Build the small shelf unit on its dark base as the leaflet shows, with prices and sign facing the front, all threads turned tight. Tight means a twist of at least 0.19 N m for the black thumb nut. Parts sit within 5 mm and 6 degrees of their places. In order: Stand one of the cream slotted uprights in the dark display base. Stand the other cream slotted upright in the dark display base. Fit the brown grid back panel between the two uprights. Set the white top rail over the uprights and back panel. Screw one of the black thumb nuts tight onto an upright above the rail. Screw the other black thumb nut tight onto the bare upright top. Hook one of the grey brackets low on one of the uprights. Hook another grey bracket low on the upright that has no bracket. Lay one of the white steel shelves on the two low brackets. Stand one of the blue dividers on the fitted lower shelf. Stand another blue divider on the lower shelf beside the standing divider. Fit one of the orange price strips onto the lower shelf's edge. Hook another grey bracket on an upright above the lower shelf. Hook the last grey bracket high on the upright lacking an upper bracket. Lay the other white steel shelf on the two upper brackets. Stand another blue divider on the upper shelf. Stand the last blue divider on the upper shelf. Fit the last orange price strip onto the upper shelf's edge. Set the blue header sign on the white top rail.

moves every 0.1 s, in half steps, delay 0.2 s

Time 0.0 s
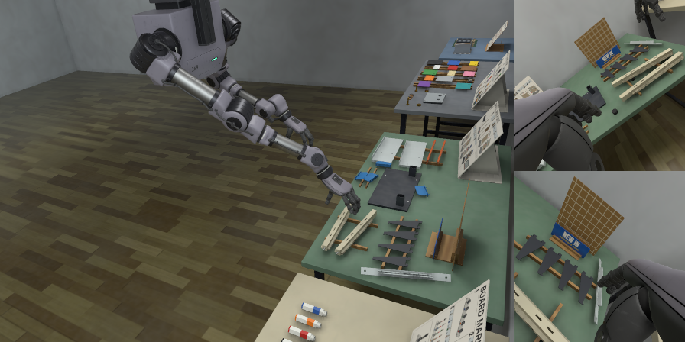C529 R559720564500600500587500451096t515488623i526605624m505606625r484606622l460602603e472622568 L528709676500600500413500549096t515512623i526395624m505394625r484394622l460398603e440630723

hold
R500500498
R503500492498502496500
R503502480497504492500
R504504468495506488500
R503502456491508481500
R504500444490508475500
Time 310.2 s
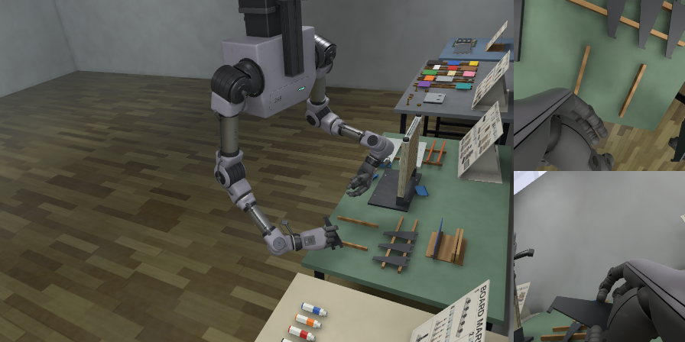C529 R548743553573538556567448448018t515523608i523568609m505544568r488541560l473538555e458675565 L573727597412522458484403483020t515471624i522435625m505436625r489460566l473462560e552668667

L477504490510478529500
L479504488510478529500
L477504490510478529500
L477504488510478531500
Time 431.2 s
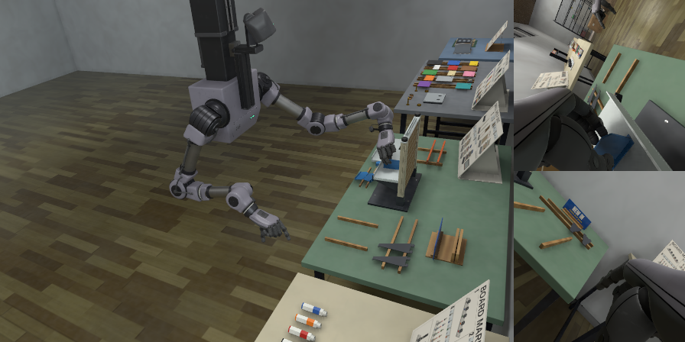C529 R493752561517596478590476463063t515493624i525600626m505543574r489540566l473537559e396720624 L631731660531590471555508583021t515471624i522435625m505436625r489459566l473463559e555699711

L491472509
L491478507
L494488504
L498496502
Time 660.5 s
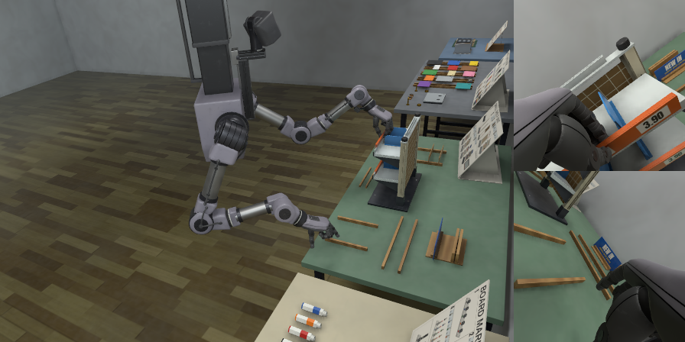C529 R541752552526596489596476513064t515493625i525600626m505544574r489541566l473538559e425720558 L627704672507600495413509549003t515464624i521446626m505446625r488457555l472460551e532693677

L500512500
L500510500
L500508500
L500506500
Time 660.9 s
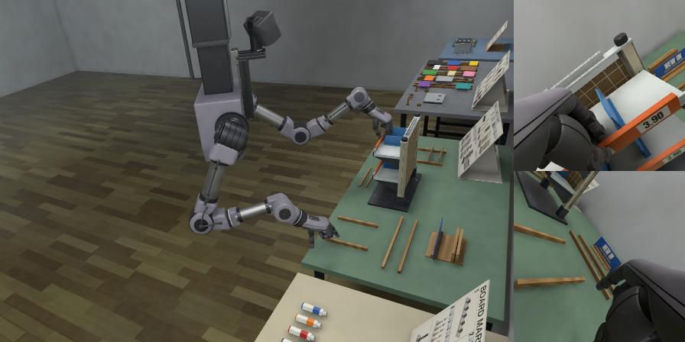C529 R541752552526596489596476513064t515493625i525600626m505544574r489541566l473538559e425720558 L626706672507600495413509548003t515464624i521446626m505446625r488457555l472460551e532694677

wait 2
Lt502490497i499507497m500504498
Lt500501500i500501500m500501500
Li500499500m500499500
hold
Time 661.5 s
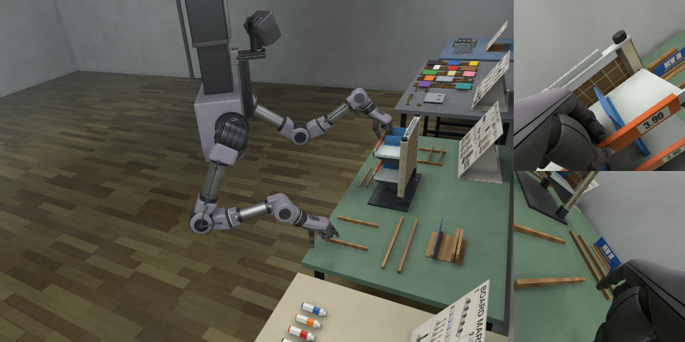C529 R541752552526596489596476513064t515493625i525600626m505544574r489541566l473538559e425720558 L627707672507600495413509548004t515464624i521446626m505445625r488457555l472460551e531694677

Lt500500499i500499500m500499500
Lt500501500i500499500m500498500
Lt500505500i501495500m500494500
Lt500508500i501488500m500491500r500502505l500501504
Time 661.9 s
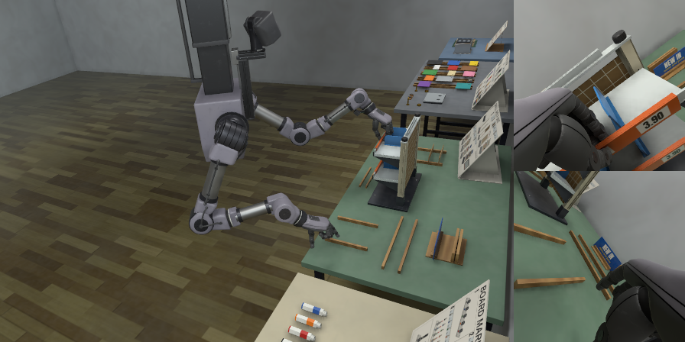C529 R541752552526596489596476513064t515493625i525600626m505544574r489541566l473538559e425720558 L626707672507600495413509548007t515466624i521444626m505444625r488457555l472460551e531694677

L500500500t500508500i501489499m500491500r500503506
Lt500504500r500502508l500501504
Lr500501506l500501504
Ll500501504
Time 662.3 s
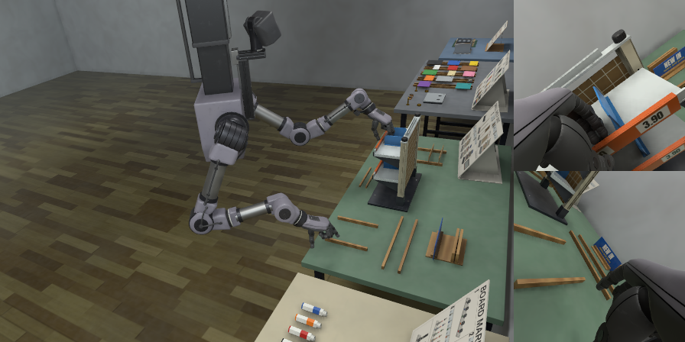C529 R541752552526596489596476513064t515493625i525600626m505544574r489541566l473538559e425720558 L626707672507600495413509548025t515474624i522434625m505434625r489460561l473461555e531694677

L500498500l500501503
L500492502r500500501
L498482502
L498474502
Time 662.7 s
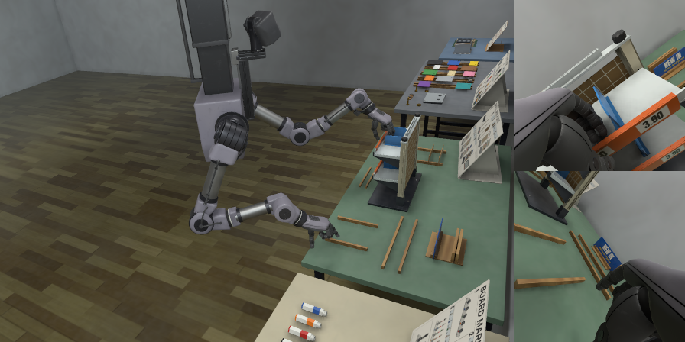C529 R541752552526596489596476513064t515493625i525600626m505544574r489541566l473538559e425720558 L626707672507600495413509548027t515474624i522432625m505433625r489460565l473462559e531694677

L498470502
L498472502
L498480502
hold
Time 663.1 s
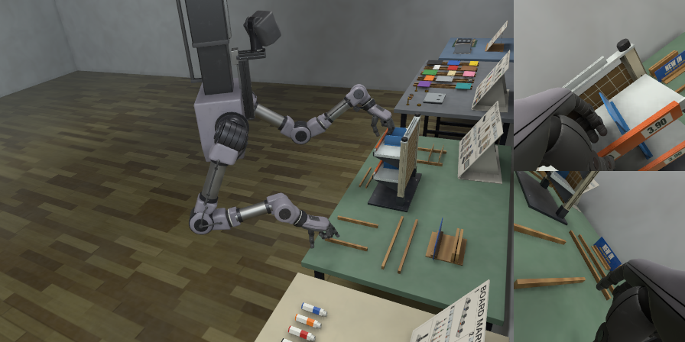C529 R541752552526596489596476513064t515493625i525600626m505544574r489541566l473538559e425720558 L626702672507600495413509548027t515474624i522432625m505433625r489460566l473462559e532693677

hold
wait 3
L502500500
hold
hold
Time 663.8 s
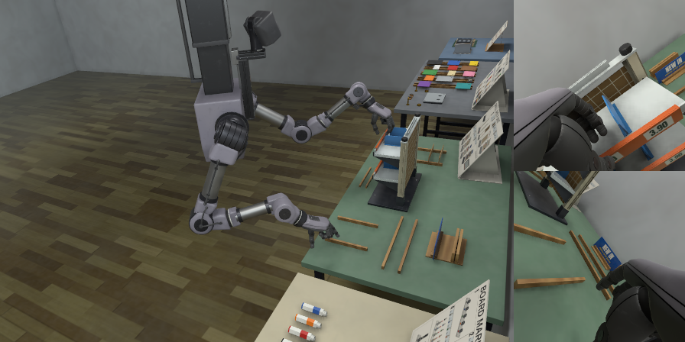C529 R541752552526596489596476513064t515493625i525600626m505544574r489541566l473538559e425720558 L626700672507600495413509548027t515474624i522432625m505433625r489460566l473462559e533692677

hold
Rm500500501
Rt500499499i500502499m500501511
Rt500497499i500504499m500513533
Rt500495499i501505499m500543547
Ri500504499m500557537
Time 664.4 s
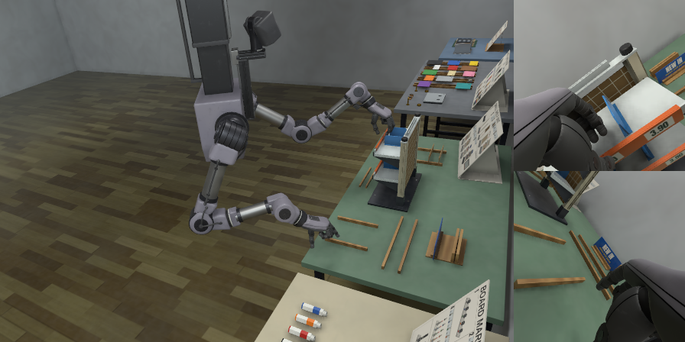C529 R541752552526596489596476513063t515493624i525600626m505543578r489541566l473538559e425720558 L626700673507600495413509548027t515474624i522432625m505433625r489460566l473462559e533692677

Rm500547515
Rm500525501
hold
hold
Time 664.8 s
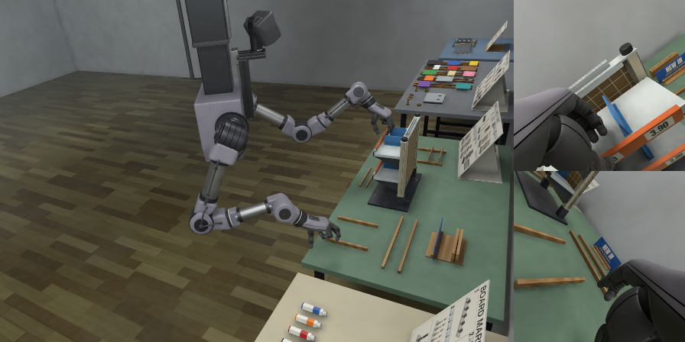C529 R541752552526596489596476513096t515489623i526605625m505597626r489541566l473538559e425720558 L626700673507600495413509548027t515474624i522432625m505433625r489460566l473462559e533692677

hold
R511500483500506502500t500508501i500497501m500496500 L483498509500498498500
R525498464502514504500t500511501i499493501m500492500 L467496520500496496500
R538498441504522504500t500513501i499490501m500490500 L446504526500492494500
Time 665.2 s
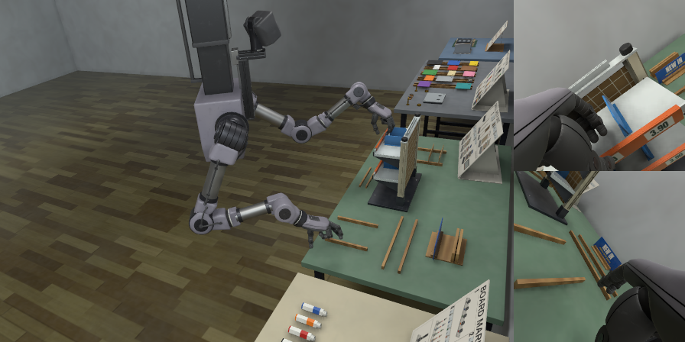C529 R541752552525596489596476512096t515489623i526605624m505606625r489541566l473538559e425720558 L626700673507600495413509548027t515474624i522432625m505433625r489460566l473462559e533692677

R547498425504528506500t500511500i499490500m500489500 L432514531502490494500
R550498411504530506500t500511500i499491500m500489500 L421534535502488494500
R555496406504532506500t500511500i499490500m500489500 L419548536502488494500
R553496401504534506500t500511500i499490500m500489500 L418562532500488494500
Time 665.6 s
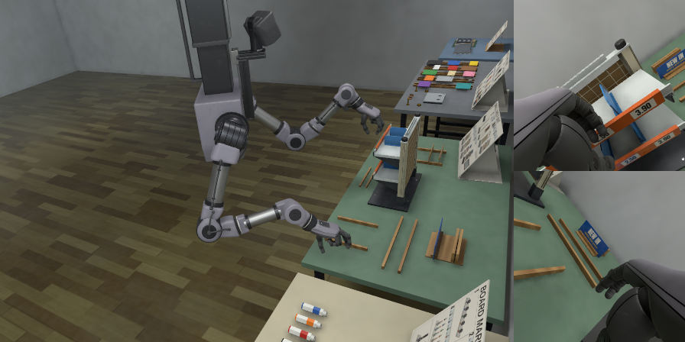C529 R549752539520597488598480495074t515504624i525593626m505593625r489541566l473538559e434720546 L614701679512599496411513543027t515474624i522432625m505433625r489460566l473462559e526701679

R551496401506536506500t500511500i499490500m500489500 L420568530500488494500
R545494403506534506500t500510500i499490500m500489500 L420570530502488496500
R538494410504530504500t500509500i499489500m500489500 L422568529502488496500
R531494428502524502500t500509500i499489500m500490500 L420568528502488494500
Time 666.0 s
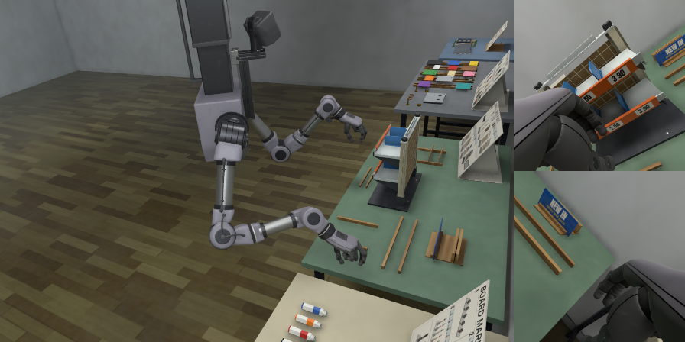C529 R560751518512599488594485471047t515518624i524580626m505579625r489541566l473538559e448716528 L597714686518598499408517535027t515474624i522432625m505433625r489460566l473462559e507717683

R517498451502518502500t500502500i499494500m500495500 L418564528502488494500
R510500475t500503500i499494500m500495500 L414564530502488496500
Rt500502499i500497499m500499499 L414562530502488496500
R500500500t501509498i500494499m500496499r500500498l500500499 L412558530504488496500
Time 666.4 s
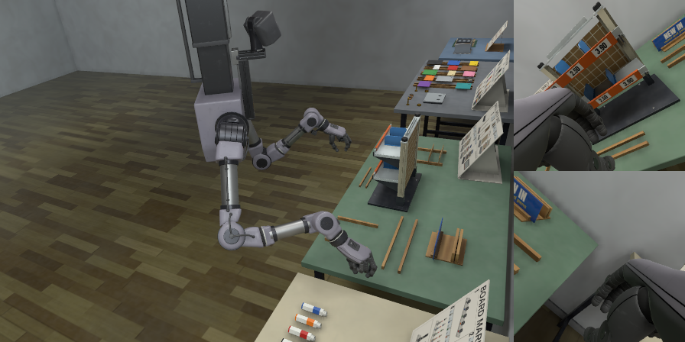C529 R565750504508599489589488456028t515526624i522569626m505569625r489541566l473538559e457712520 L580728692522598502406520527027t515474624i522432625m505433625r489460566l473462559e483727686

Rt500501500i500499500m500498500r500499500l500500501 L410556528504488496500
Rt500503500i500497500m500498500l500500499 L410556526502488496500
Rt500497501i500501500m500501501l500500501 L412554524502488498500
Ri500501500m500500501 L416548524504490498500
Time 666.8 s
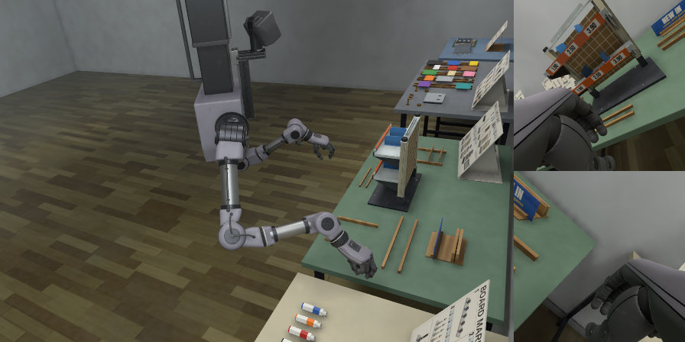C529 R565750504508599489589488456019t515530624i522565625m505565625r489540565l473538559e458712520 L561740698524597507404523519027t515474624i522432625m505433625r489460566l473462559e456729691

L424544521504492498500
L439534516502492498500
L455524511
L476514506
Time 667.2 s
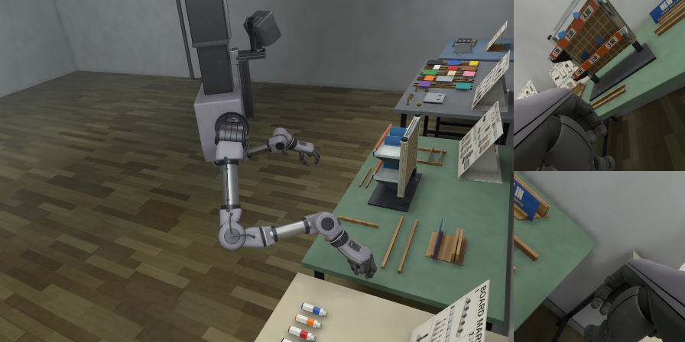C529 R565750504508599489589488456022t515528624i522565625m505565626r489540566l473538560e458712520 L544750703525596510404524512027t515474624i522432625m505433625r489460566l473462559e432723696

hold
hold
hold
hold
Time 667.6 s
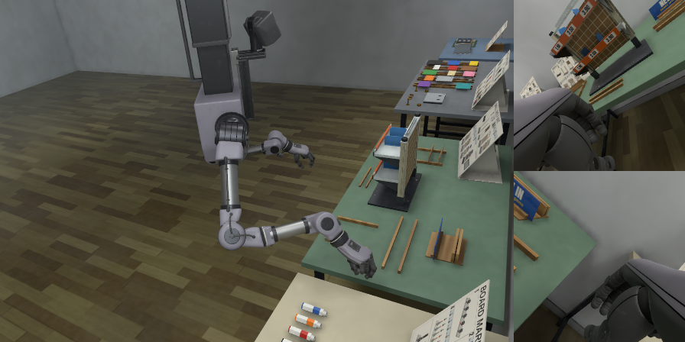C529 R565750504508599489589488456022t515528624i522565625m505565626r489540566l473538560e458712520 L540752705525596511404524511027t515474624i522432625m505433625r489460566l473462559e424719697

B502501507
B504504521
B506507537
B508510549
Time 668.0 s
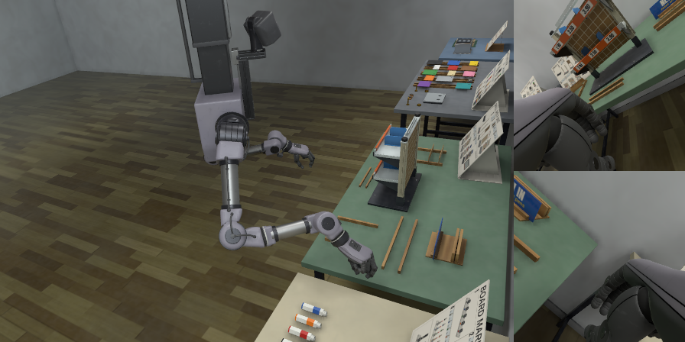C529 R567750506508599489589488457022t515528624i522565625m505565626r489540566l473538560e458712520 L539753706525596511403524510027t515474624i522432625m505433625r489460566l473462559e424719697

B510512560
B512513569
B512514574
B512515575
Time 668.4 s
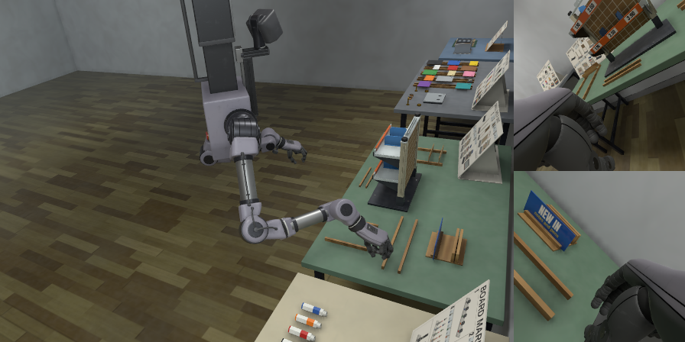C529 R588750529510599490595488471022t515528624i522565625m505565626r489540566l473538560e476712526 L529753723523596515403524495027t515474624i522432625m505433625r489460566l473462559e418719697

L498500502502498500500 B512514572
B512513569
L502500498500500500500 B510511560
B508510548
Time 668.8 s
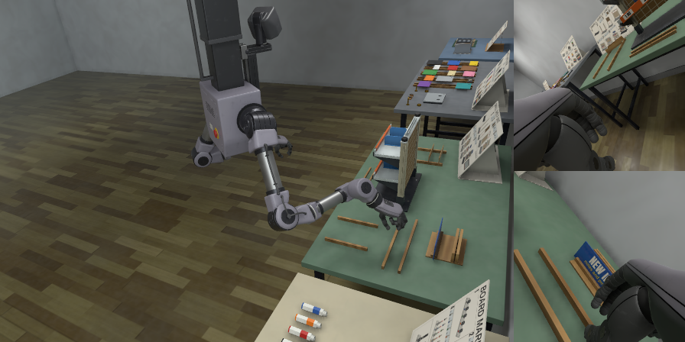C529 R611750567511599493599488492022t515528624i522565625m505565626r489540566l473538560e502712540 L512752744519596520407524473027t515474624i522432625m505433625r489460566l473462559e409719694

B506507534
B503504520
hold
hold
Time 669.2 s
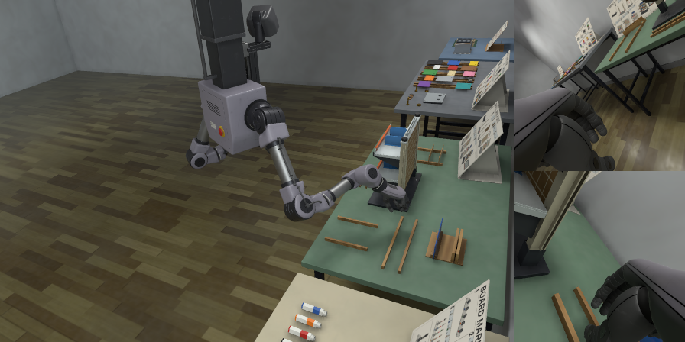C529 R621750593512599494599488505022t515528624i522565625m505565626r489540566l473538560e519712552 L499752755517596522411524462027t515474624i522432625m505433625r489460566l473462559e403719691

hold
hold
hold
hold
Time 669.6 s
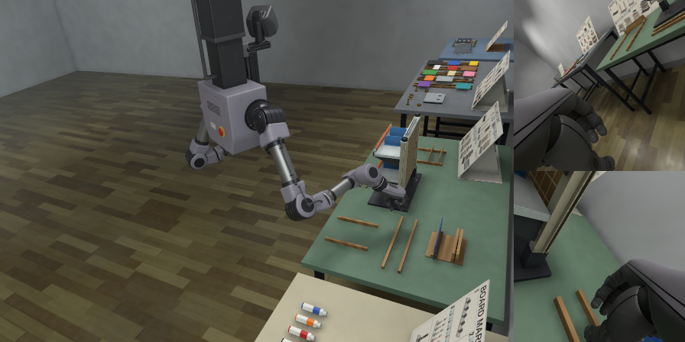C529 R621750593512599494599488506022t515528624i522565625m505565626r489540566l473538560e519712553 L499752754517596522411524461027t515474624i522432625m505433625r489460566l473462559e402719690

hold
R513498487500506500500
R528498474502512502500
R545496459504520504500
R556494448504526504500
